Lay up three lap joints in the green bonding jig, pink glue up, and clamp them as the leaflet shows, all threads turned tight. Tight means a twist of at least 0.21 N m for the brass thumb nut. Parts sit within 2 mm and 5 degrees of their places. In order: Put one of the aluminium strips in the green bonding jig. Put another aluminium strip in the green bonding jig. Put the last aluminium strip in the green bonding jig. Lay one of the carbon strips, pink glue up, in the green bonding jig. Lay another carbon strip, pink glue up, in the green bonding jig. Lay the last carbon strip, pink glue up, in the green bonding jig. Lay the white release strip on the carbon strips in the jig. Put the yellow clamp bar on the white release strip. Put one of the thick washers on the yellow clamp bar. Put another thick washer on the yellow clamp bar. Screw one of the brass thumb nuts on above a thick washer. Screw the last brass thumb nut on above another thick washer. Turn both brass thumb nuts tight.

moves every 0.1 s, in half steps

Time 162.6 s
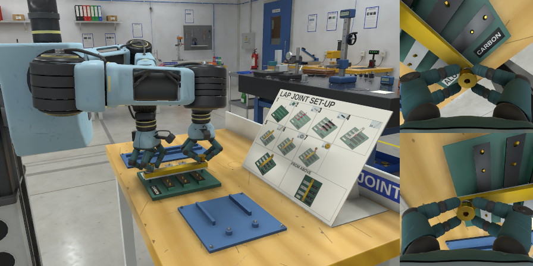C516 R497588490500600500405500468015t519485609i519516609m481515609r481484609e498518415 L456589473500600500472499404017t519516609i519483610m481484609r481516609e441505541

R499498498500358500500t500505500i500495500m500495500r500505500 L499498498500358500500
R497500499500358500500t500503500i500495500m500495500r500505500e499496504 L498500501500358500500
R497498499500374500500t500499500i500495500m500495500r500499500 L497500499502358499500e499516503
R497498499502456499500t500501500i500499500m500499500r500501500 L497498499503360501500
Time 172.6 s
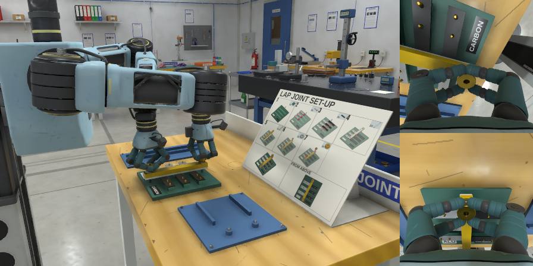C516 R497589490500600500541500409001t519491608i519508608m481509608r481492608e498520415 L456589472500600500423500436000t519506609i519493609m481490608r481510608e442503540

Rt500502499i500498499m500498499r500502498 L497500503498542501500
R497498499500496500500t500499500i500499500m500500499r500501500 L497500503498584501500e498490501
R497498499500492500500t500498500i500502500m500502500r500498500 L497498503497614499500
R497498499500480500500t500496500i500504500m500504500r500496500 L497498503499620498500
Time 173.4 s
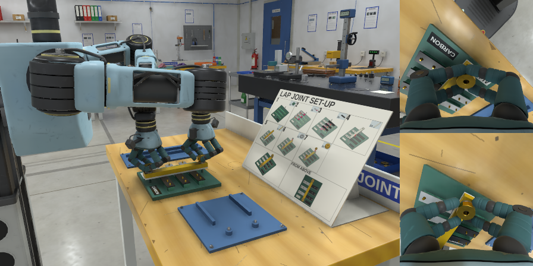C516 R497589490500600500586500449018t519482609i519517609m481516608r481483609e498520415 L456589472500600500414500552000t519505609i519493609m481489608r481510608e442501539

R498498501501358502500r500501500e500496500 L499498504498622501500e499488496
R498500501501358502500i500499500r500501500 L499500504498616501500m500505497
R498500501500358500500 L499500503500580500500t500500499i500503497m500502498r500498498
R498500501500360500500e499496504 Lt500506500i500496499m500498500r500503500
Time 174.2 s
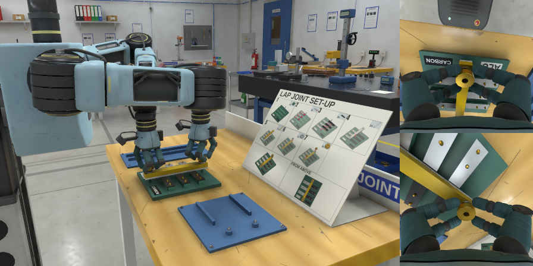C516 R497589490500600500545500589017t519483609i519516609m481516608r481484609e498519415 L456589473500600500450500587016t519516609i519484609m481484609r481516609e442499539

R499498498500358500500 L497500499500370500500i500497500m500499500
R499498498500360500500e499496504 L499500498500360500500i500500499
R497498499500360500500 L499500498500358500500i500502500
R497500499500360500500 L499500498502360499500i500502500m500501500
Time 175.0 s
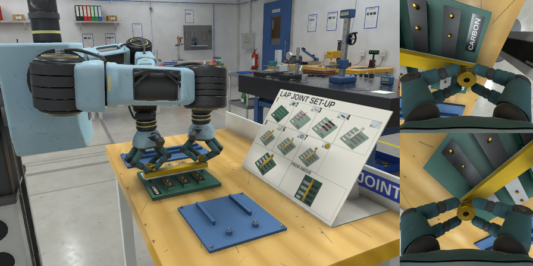C516 R497589490500600500402500520017t519483609i519516609m481516608r481484609e498518415 L456589473499600499426499433016t519516609i519484609m481484609r481516609e441503541

R497498499500360500500 L499500498502358499500
R497500499500360500500t500504500i500495500m500496500r500505500 L499500498502358499500
R499500498500360500500e499498503 L497500499500358500500e496510508
R499498498500360500500t500504500m500496500r500505500 L498500501500360500500
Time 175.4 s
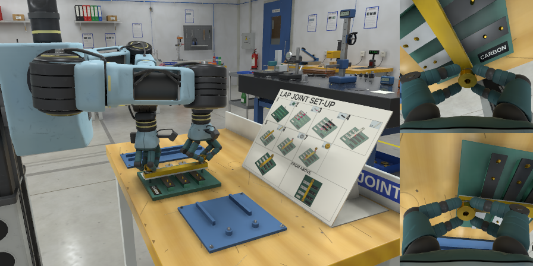C516 R497589490500600500421500438009t519487609i519512609m481513608r481488609e498518415 L456589473500600499504499400016t519516609i519484609m481484609r481516609e441506542

R497498499500358500500t500504500i500495500m500496500r500505500 L497498499500360500500
R497498499500374500500t500504501i500500501m500496501r500500499 L499500498502360499500
R497500499500456500500t500499501i500501500m500496501r500499500e501498502 L499498498502358499500e501514504
R497500499500548500500t500498500m500495500 L497500499502358499500
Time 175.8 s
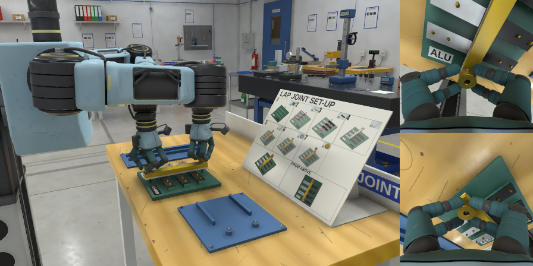C516 R497589490500600499465499406007t519489609i519512609m481510609r481488609e498518415 L456589473500600500579500438016t519516609i519484609m481484609r481516609e440508543

R497500499500614500500m500495500 L497498499500358500500
R498500501499636498500t500502499i500498499m500499499r500501499e499502503 L497500499500360500500e498516507
R500500500499642498500t500504498i500496497m500498497r500504497 L499500498501360502500
R500500500499642498500t500505497i500494496m500496495r500506496 L499500498500358500500t500495500i500505500m500505500r500495500
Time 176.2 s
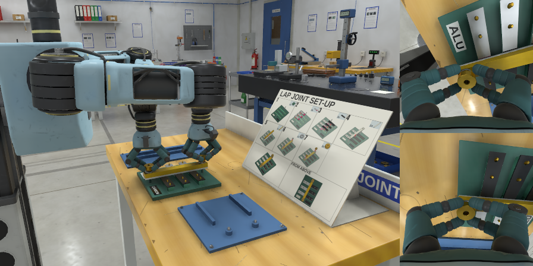C516 R497589490500600500408500461005t519489608i519511608m481508609r481490608e498518415 L456589473500600500598500520016t519516609i519484609m481484609r481516609e440511543

R499498498500644500500i500494496m500494495r500506496e500500500 L499500498500358500500
R499498498500644500500t500504498i500495497r500504498 L497500499500358500500t500495500i500505500m500505500r500495500e495518504
R499498498500642500500i500496498m500495497 L498500501501360502500t500495500i500505500m500499500r500501500
R497498499500642500500 L498498501501374502500t500495500i500505500r500501500
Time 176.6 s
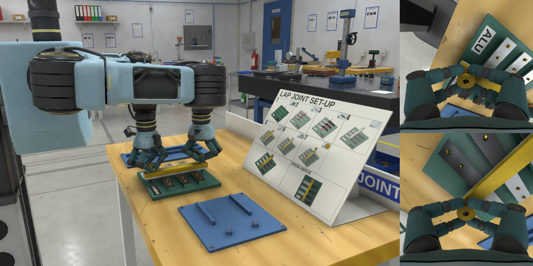C516 R497589490500600500407500536003t519490608i519509608m481508608r481491607e498517415 L456589473500600499557501582005t519510610i519489610m481487610r481512609e439514544

R497498499500642500500 L498500501500454500500t500495500i500500499m500499499
R497498499500644500500e500502500 L500500500500544500500t500500499i500501499m500504498r500498499e502490499
R497498497500642500500 L499500498499610498500t500499498i500503497m500507496r500495497
R497498497500642500500 L499498498500632500500t500498497i500506496m500508495r500493496
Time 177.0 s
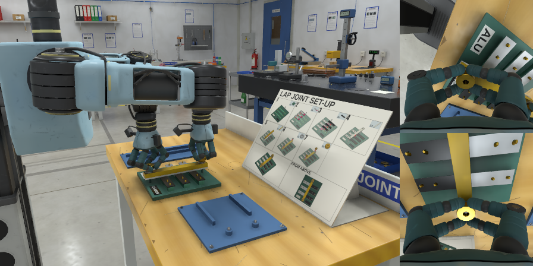C516 R497589490500600500468500595002t519490608i519509608m481507608r481491608e498518415 L456589473500600499559501580000t519507609i519491609m481487609r481512608e439514544

R497498499499642498500e499502498 L497498499500638500500i500507495m500507495
R497498499499644498500 L498498501500638500500t500497498m500507496r500494497
R497498499499642498500e499502503 L498498501499638498500i500506496e503478497
R497498499500642500500 L498498501499638498500
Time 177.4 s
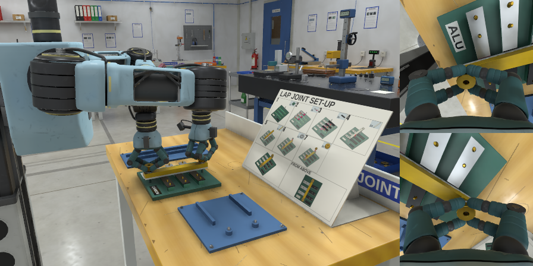C516 R497589490500600499561501579002t519491608i519509608m481507608r481491608e498519415 L456589473500600500600500498000t519506608i519493608m481490609r481510608e440511543

R497498499502642499500e501500497 L498498501500638500500
R497498499502644499500 L496498501500636500500
R497498499499644498500 L496498501500636500500
R497498499500642500500e499502503 L496498501498638501500e499480498
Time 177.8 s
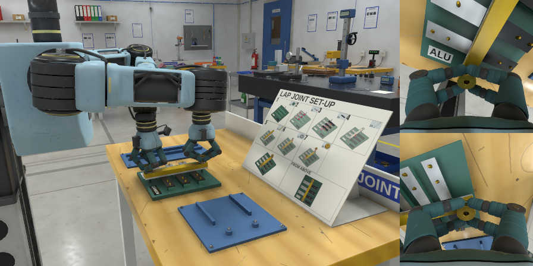C516 R497589490500600500599500515002t519491608i519509608m481507608r481491608e498519415 L456589473500600500573500432000t519506608i519493608m481490608r481510608e440508542

R497498499500642500500 L496498501498638501500
R497498499500642500500 L496498501498638501500
R497498499499644498500e499504503 L496498501499638498500
R497498499499636498500 L496498501499638498500
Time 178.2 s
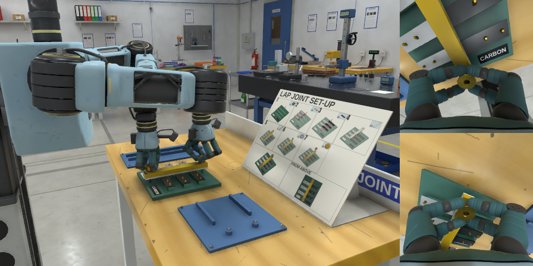C516 R497589490500600500567500426002t519491608i519509608m481507608r481491608e498520415 L457589472500600500487500401000t519507608i519493608m481491608r481510608e441505541

R498498501499594498500 L496498501499638498500
R498498501500548500500 L496498501500630500500
L496498501500590500500
L497498503498546501500
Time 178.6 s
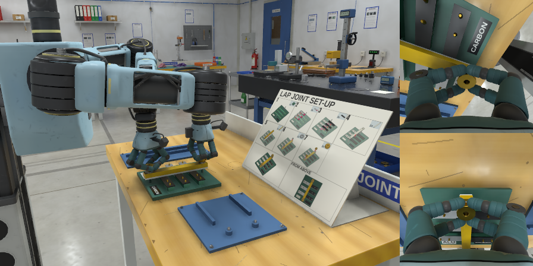C516 R497589490500600500541500409002t519491608i519509608m481507608r481491608e498520415 L456589472500600500426500432000t519507608i519493608m481491608r481510608e442504540

hold
hold
hold
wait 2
R497498499500498500500t500502499i500498499m500497498r500502499 L497498503500540500500
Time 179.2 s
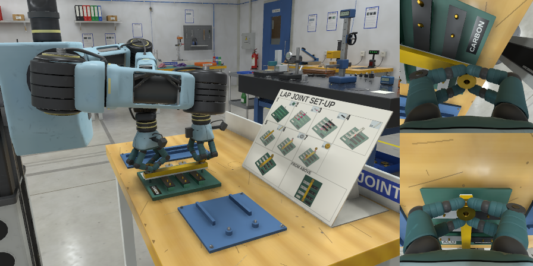C516 R497589490500600500541500409002t519491608i519509608m481507608r481491608e498520415 L457589472500600500424499435000t519507608i519493608m481491608r481510608e441504541

Rt500499500i500499500m500501500r500499500 L497498503500582500500e501486496
R498498501500492500500t500498500i500502500m500502500r500498500 L497498503500614500500
R498498501500480500500t500496500i500504500m500504500r500496500 L497498503499622498500
R498498501500442500500t500495500i500506500m500508500r500495500e499496504 L497498503497624499500
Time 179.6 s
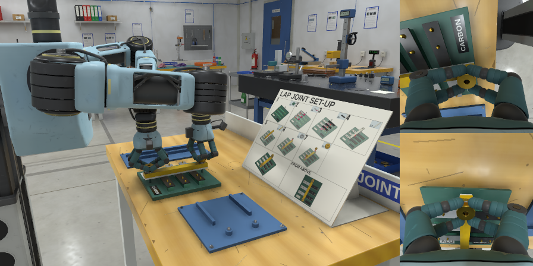C516 R497589490500600500546500411007t519488608i519511608m481509609r481489608e498521415 L456589472500600500401500487000t519507608i519493608m481491608r481510608e442502540

R498498501500402500500t500494500i500507500m500509500r500494500 L497498503498624501500
R498500501500372500500i500504500 L497498503500622500500
R498500501500362500500t500499500m500502500r500498500e499494504 L497498505500622500500
R498500501500360500500t500501501i500500501r500500501 L499498504500624500500
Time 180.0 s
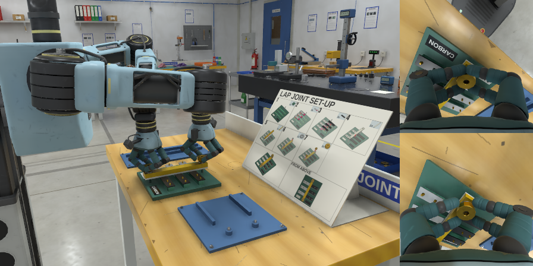C516 R497589490500600500591500460018t519483608i519516608m481517609r481483608e498520415 L456590472500600500419500558000t519506608i519493608m481491608r481510608e442500539

R498498501500360500500 L499498503498616501500t500497498
R498498501500358500500 L499498503498580501500t500500499i500502498m500503498r500497498
R498500501500358500500e499496504 Lt500506501i500496500m500498500r500502500
R497500499500358500500 L499498503500506500500t500509501i500492500m500494500r500506500
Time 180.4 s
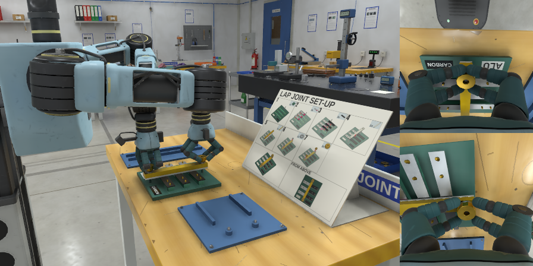C516 R497589490500600500590500544016t519484609i519516609m481517609r481484609e498519415 L456589472500600500460500592000t519508608i519491609m481489609r481510608e442500539

R497500499500360500500 L499498503500482500500t500509501i500492500m500494500r500507500e498494501
R497498499500360500500 L498498501500440500500i500493501m500495500r500505501
R499498498500360500500e500496500 L499498498500400500500t500502500
R499498498500360500500 L499498498500372500500i500497500m500499500
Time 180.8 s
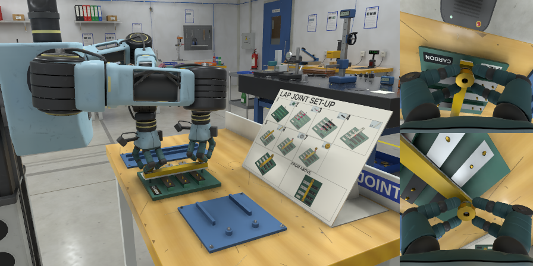C516 R497589490500600500525500597016t519484609i519516609m481517609r481484609e498519415 L456589473500600500435500576017t519516609i519483609m481483609r481516609e442499539

R499498498500360500500 L497500499500362500500i500500499m500501500
R497498499500360500500e499498504 L497500499500358500500i500501500m500501500
R497498499500358500500 L497500499500358500500i500502500
R497500499500358500500 L499498498502358499500e499508504
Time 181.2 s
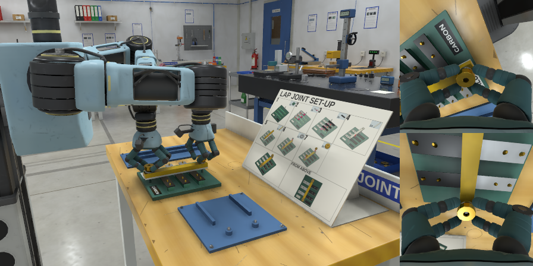C516 R497589490500600500443500582016t519484609i519516609m481517609r481484609e498518415 L456589473500600499400500501017t519516609i519483609m481484609r481516609e441502540

R500498500500358500500 L497498499502360499500
R499500498500360500500 L497498499500360500500
R497498499500360500500e499496504 L497500499500358500500e497510505
R497500499500360500500 L499500498500358500500
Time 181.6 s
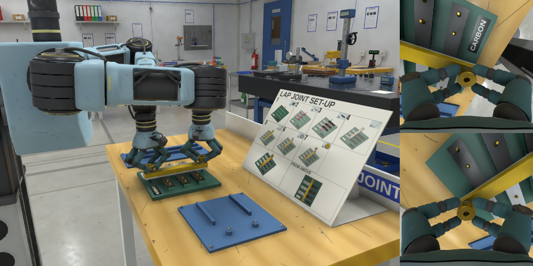C516 R497589490500600500400500510016t519484609i519516609m481517609r481484609e498518415 L456589473500600499435499424016t519516609i519484609m481484609r481516609e441503541

R497498499500360500500t500505500i500495500m500495501r500505500 L499500498500358500500
R499498498500360500500 L499498498500360500500
R499498498502358499500t500505500i500495500m500495500r500505500e500496500 L497498499502360499500
R499498498502358499500t500505500i500495500m500495500r500505500 L498498501502358499500
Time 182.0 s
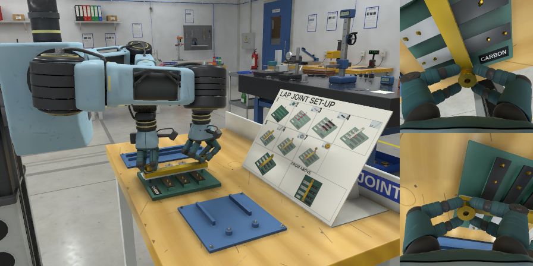C516 R497589490500600500421499439008t519488609i519513609m481513609r481487609e498518415 L456589473500600499505499400016t519516609i519484609m481484609r481516609e441506542

R497498499502374499500t500500499i500499500m500495500r500500499 L497500499500358500500e498512501
R497500499500454500500t500501499i500499499m500499499r500502499 L497500499500358500500
R497500499500546500500t500502498i500497497m500497497r500504497e499500504 L497500499501360502500
R497500499499610498500t500504497i500494495m500496495r500507495 L497498499501360502500
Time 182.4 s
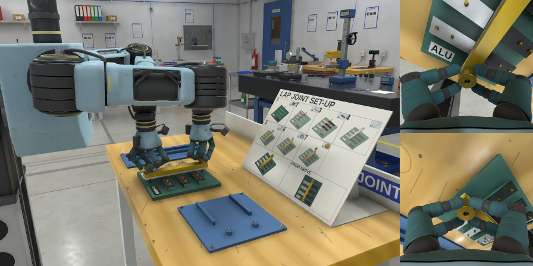C516 R497589490499600500459500409004t519490609i519510609m481510609r481489609e498518415 L456589473500600500586500448016t519516609i519484609m481484609r481516609e440508543

R497498499499634498500m500495496 L499498498500358500500
R497498499500638500500t500504498i500495497m500495497r500505497e499502503 L499498498502358499500
R497498499500638500500 L497500499502358499500t500495500i500505500m500505500r500495500
R497498499500638500500i500496498 L497500499500360500500
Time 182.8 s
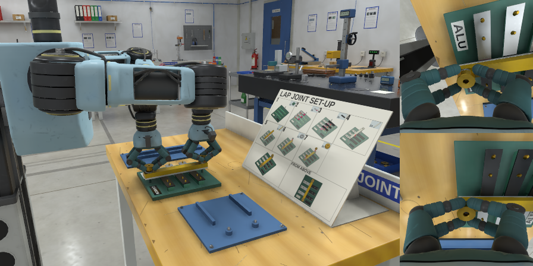C516 R497589490500600500405500469001t519492608i519508608m481509608r481491608e498518415 L456589473500600500595500532014t519515609i519485609m481485609r481516609e439511544

R497498499500638500500m500495497e499500503 L497500499500360500500t500495500i500505500m500505500r500495500e496520508
R497498499500638500500 L500498500500358500500t500495500i500505500m500499500r500500499
R497498499500638500500 L498498501501374502500t500495500i500505500
R497498499500638500500e499500504 L498500501500452500500t500495500i500505500r500502500
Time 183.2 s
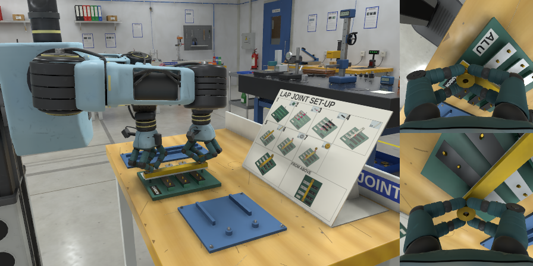C516 R497589490500600500414500550001t519492608i519508608m481508608r481491608e498518415 L456589473500600500539500592002t519509609i519491609m481485610r481513609e438515544

R497498499500640500500 L499500498500544500500t500500499i500500499m500502499r500499500
R497498499500640500500 L499500498500610500500t500500499i500502498m500505497r500496499e505482496
R497498499500638500500 L499500498500632500500t500499498i500504496m500507496r500494497
R497498499500638500500 L497500499500638500500t500496498i500507496m500508496r500493496
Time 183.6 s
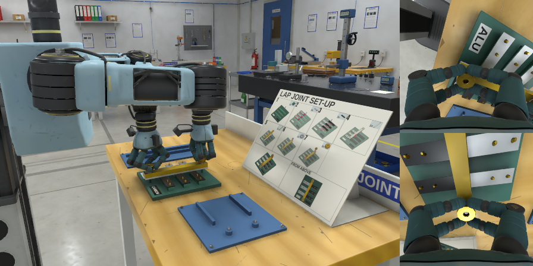C516 R497589490500600500471500596000t519492608i519508608m481508608r481491608e498518415 L456589473500600500567500574000t519507608i519492609m481487609r481512609e439513544

R497498499499638498500e499502503 L497498499500638500500m500507496e505478494
R497498499499638498500 L498498501500638500500
R497498499500638500500 L498498501500636500500r500494496
R497498499500638500500e499504498 L498498501500636500500
